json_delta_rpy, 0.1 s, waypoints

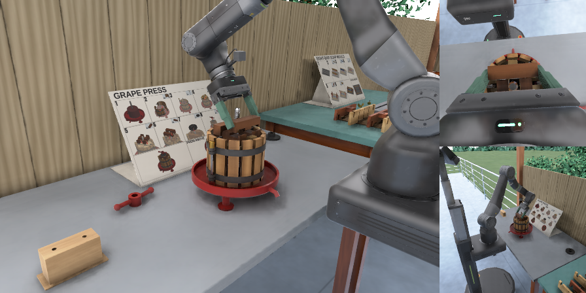R 435 112 218, -59 0 -81, 0 100 0, 97. Base. Camera -105 741 440, 67 -67 -34, -70 -71 2

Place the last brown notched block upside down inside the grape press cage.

{"arm": {"position": {"x": -0.9, "y": 0.1, "z": -4.3}, "grip": 0.79}, "base": {"forward": 0.2, "left": 0.6, "turn_left": 0.0}}
